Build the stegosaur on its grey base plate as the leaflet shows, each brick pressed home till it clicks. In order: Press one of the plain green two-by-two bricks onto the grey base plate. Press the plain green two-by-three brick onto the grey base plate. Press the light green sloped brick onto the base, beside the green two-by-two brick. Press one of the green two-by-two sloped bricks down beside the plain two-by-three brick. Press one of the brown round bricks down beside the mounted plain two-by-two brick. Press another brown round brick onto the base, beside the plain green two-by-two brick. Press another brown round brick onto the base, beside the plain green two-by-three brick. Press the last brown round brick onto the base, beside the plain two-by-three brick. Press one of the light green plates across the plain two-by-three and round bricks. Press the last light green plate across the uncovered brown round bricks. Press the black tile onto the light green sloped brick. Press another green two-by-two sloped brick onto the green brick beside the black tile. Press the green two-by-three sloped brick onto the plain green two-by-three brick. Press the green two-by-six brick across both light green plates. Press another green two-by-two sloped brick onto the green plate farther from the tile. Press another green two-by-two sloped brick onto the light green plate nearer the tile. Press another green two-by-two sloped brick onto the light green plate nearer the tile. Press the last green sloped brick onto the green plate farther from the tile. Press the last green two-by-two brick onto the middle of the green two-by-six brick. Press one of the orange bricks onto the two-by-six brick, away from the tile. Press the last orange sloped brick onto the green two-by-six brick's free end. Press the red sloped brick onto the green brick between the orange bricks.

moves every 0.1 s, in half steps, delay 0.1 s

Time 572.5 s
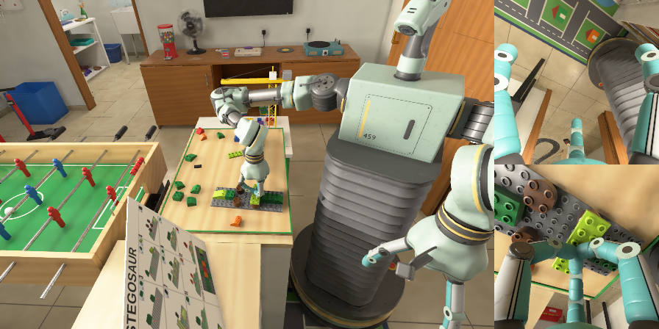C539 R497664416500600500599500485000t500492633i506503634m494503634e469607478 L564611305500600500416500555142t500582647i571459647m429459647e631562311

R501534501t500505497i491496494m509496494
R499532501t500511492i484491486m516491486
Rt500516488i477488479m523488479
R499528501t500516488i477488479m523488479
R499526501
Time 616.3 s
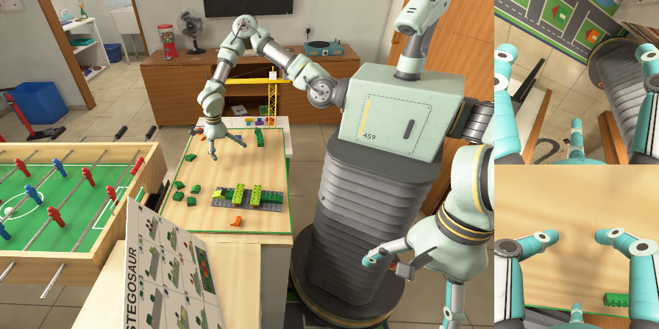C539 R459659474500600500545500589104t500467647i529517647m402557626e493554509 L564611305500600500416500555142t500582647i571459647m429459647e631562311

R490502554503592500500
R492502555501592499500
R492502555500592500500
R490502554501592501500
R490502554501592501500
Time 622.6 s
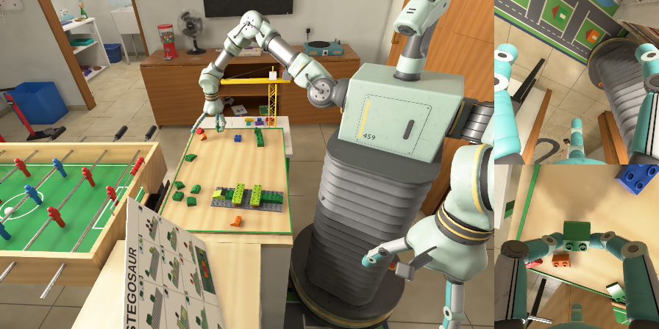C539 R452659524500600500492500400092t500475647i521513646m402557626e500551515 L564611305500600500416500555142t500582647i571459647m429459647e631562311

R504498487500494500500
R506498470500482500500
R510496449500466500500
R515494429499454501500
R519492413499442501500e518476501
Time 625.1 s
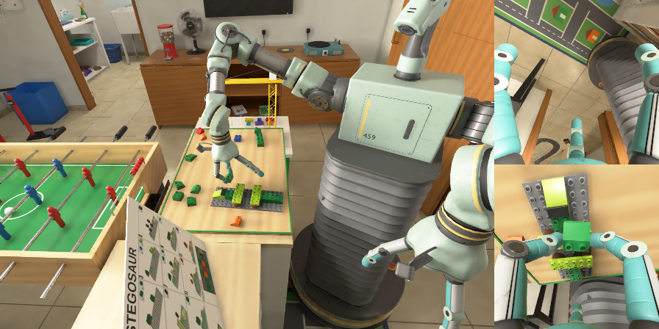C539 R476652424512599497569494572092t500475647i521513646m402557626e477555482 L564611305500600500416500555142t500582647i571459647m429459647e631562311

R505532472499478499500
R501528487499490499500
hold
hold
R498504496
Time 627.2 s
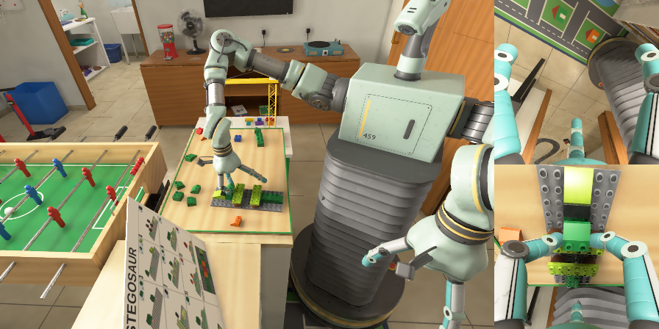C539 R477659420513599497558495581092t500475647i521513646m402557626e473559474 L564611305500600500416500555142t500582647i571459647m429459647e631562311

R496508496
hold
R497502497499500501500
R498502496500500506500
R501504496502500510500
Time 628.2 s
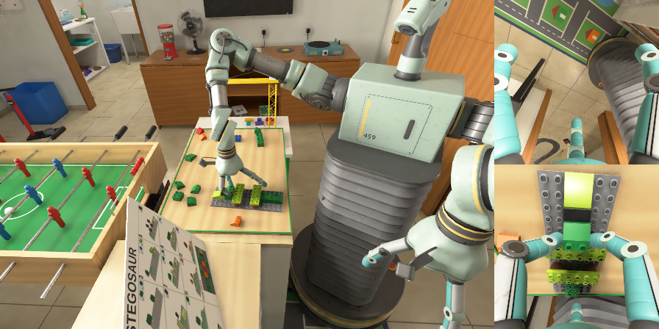C539 R477661420504600498558499581092t500475647i520513646m402557626e473557471 L564611305500600500416500555142t500582647i571459647m429459647e631562311

R501506496
hold
R500506494
R500508494
R498508493
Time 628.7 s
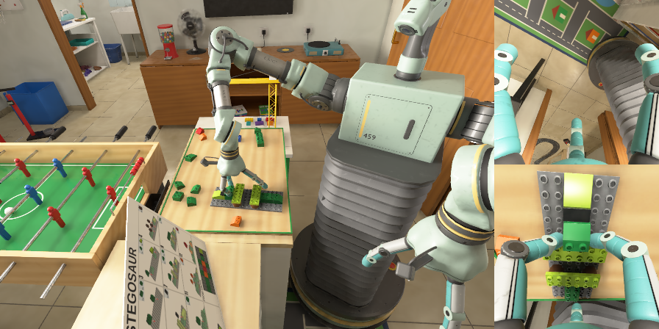C539 R477662420500600499558501581092t500475646i521513646m402557626e474555468 L564611305500600500416500555142t500582647i571459647m429459647e631562311

hold
R498506496
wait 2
Rt500490500i509505500
Rt500485499i509505499
hold
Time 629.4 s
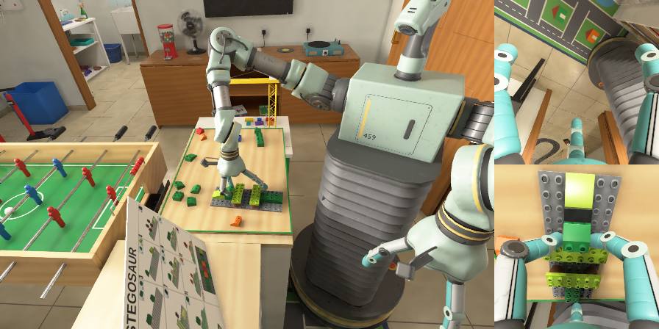C539 R477662420500600499558501581094t500473646i521513646m402557626e473556468 L564611305500600500416500555142t500582647i571459647m429459647e631562311

Rt500494500i506504500
Rt500502501i502501501
Rt500505501
Ri499499501
hold
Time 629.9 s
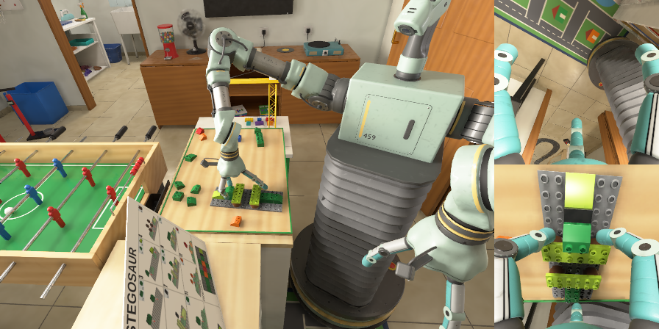C539 R477662420500600499558501581106t500464647i530518646m402557626e473556468 L564611305500600500416500555142t500582647i571459647m429459647e631562311

Rt500501500
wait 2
R500488497
R500476497
R498466496
R496466496
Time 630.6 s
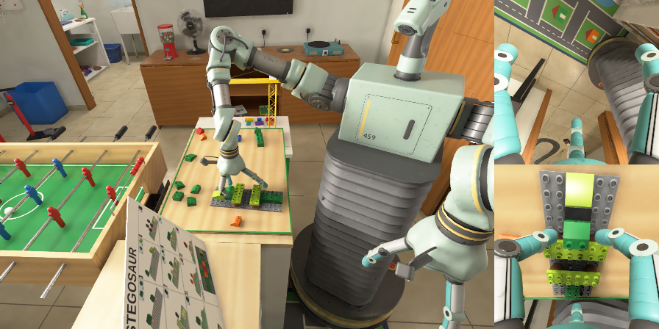C539 R477660420500600499558501581105t500466647i529517647m402557626e474555469 L564611305500600500416500555142t500582647i571459647m429459647e631562311

R490474496503500500500
R486484498
hold
R493500496
hold
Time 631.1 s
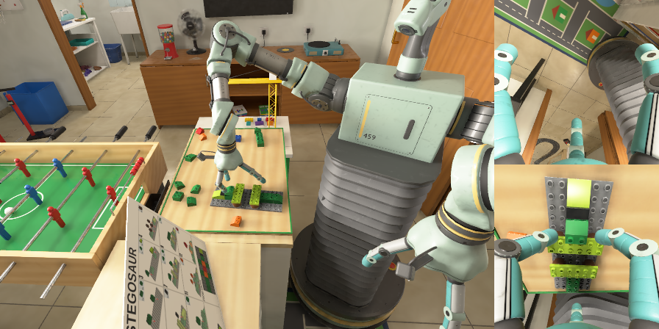C539 R475655420500600500558500581105t500466647i529517647m402557626e476552470 L564611305500600500416500555142t500582647i571459647m429459647e631562311

R498502496
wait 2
Rt500511502i493496502
Rt500508504
Rt500510502i493496502
Rt500515498i493495501
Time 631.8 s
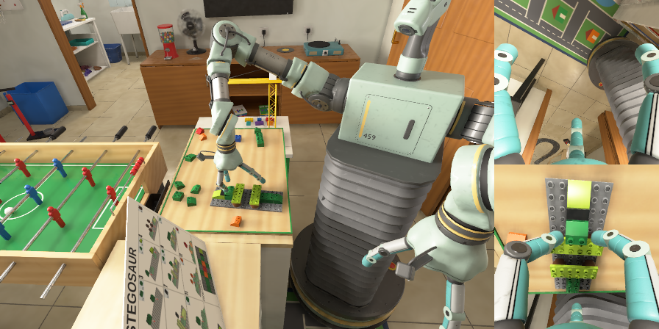C539 R475655420500600500558500581094t500475650i523514649m402557626e476552470 L564611305500600500416500555142t500582647i571459647m429459647e631562311

Rt500517496i492495500
Ri490494499
Rt500506499i489494498
Ri491495498
hold
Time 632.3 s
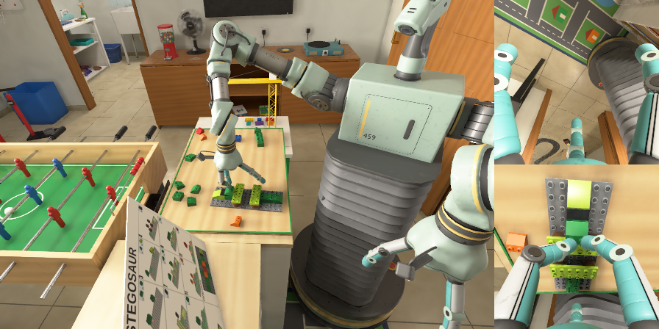C539 R475655420500600500558500581073t500492647i511507648m402557626e476552470 L564611305500600500416500555142t500582647i571459647m429459647e631562311

Ri497498499
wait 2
R498508496
R498514496501500501500
R498522496
R497524497
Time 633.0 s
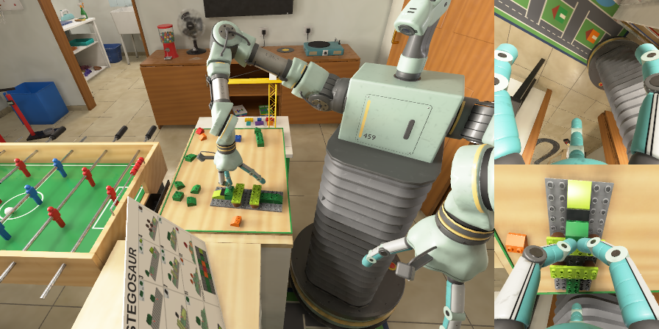C539 R475656420500600500558500581071t500492647i508505647m402557626e475552469 L564611305500600500416500555142t500582647i571459647m429459647e631562311

R497530500
R496534502i501498500
R497534503t500498501i502497500
R499532504t500496502i503496501
R499532504t500495503i504495502
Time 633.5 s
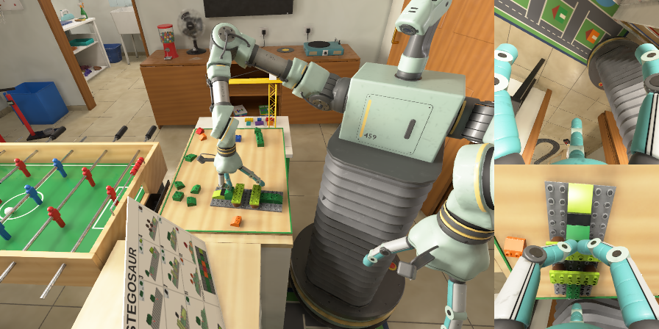C539 R474658419498600500558501582069t500494645i506505645m402557626e474554469 L565611305500600500416500555142t500582647i571459647m429459647e631562311

Ri505493502
Rt500494504i504492502
R497530503
R499526501
R500520500
R501512499
R503500497
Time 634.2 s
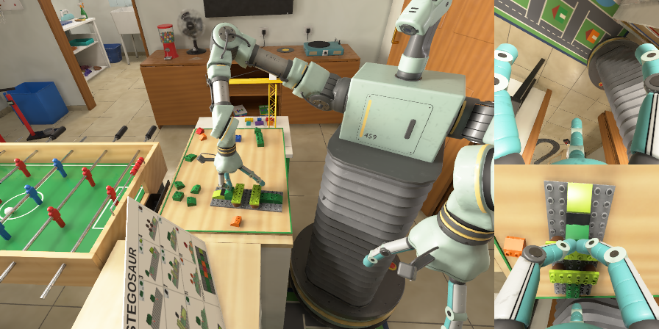C539 R474658420499600500558501581069t500492646i505503646m402557626e474553469 L564611305500600500416500555142t500582647i571459647m429459647e631562311

R501490496
R501482496t500502498i500503499
R500482497t500505497i498505499
Rt500503498i498504499
hold
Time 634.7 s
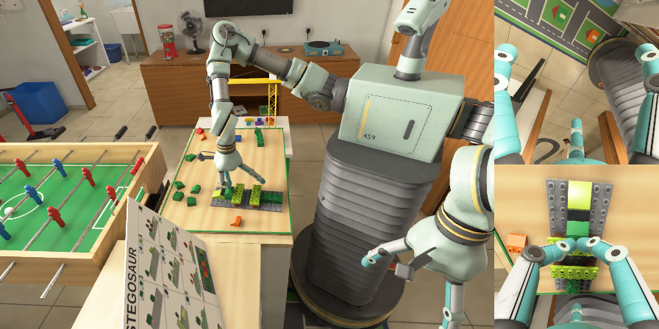C539 R475655419500600500558500581071t500492646i508504647m402557626e476552470 L564611305500600500416500554142t500582647i571459647m429459647e631562311

hold
R498502496
hold
Rt500491498i507504500
hold
Rt500488499i507504499
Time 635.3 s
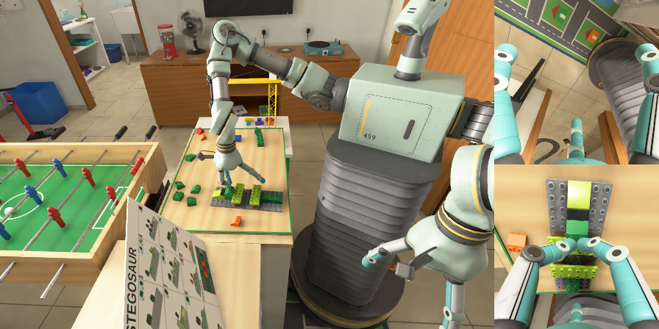C539 R475655420500600500558500581076t500487645i510506646m402557626e476551470 L564611305500600500416500555142t500582647i571459647m429459647e631562311

Rt500484502i507504499
Rt500484502i508505500
Ri510506501
Ri511506501
Ri508505500
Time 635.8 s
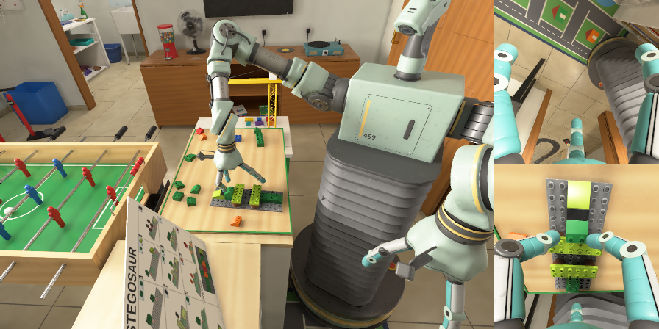C539 R475655420500600500558500581099t500467647i523513646m402557626e476551470 L564611305500600500416500555142t500582647i571459647m429459647e631562311

Ri505503500
hold
hold
R488504513500492497500
R473506532500480497500
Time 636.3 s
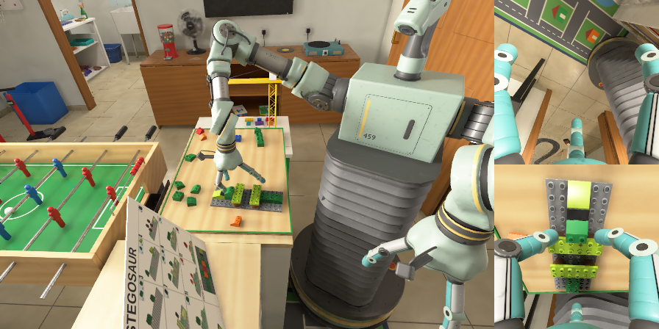C539 R475655420500600500558500582104t500466647i529517646m402557626e476551470 L564611305500600500416500555142t500582647i571459647m429459647e631562311

R449508559500466494500
R433510583500454492500
R418512601503444489500
R411514614504436487500
R407514619505430489500
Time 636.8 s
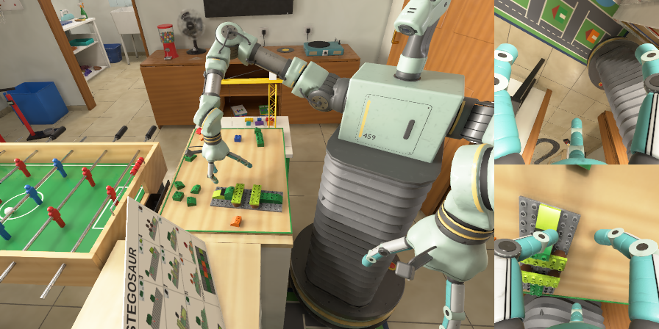C539 R463656436505600501532498595104t500466647i529517646m402557626e477555483 L564611305500600500416500555142t500582647i571459647m429459647e631562311

R404514619505430489500
R403514620507430490500
R403514620510430490500
R406514617511432491500
R411512611511434494500
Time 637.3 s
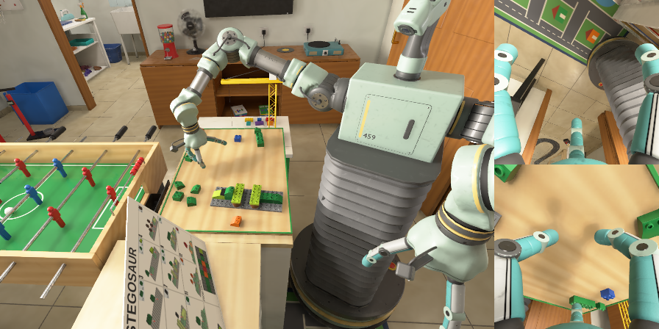C539 R441659465512599510476493597104t500466647i529517646m402557626e478562492 L564611305500600500416500555142t500582647i571459647m429459647e631562311

R425510594510444495500
R437508575508454497500
R453508555508466497500
R463506539507474498500
R477504522504484498500
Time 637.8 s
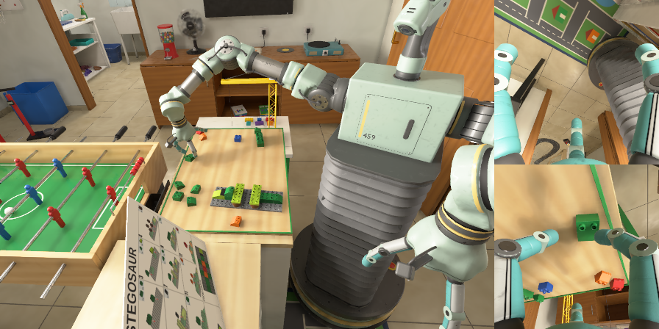C539 R429660482511598519448490585104t500466647i529517646m402557626e476567492 L564611305500600500416500555142t500582647i571459647m429459647e631562311

hold
hold
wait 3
R494510495
R494520495
R494532495
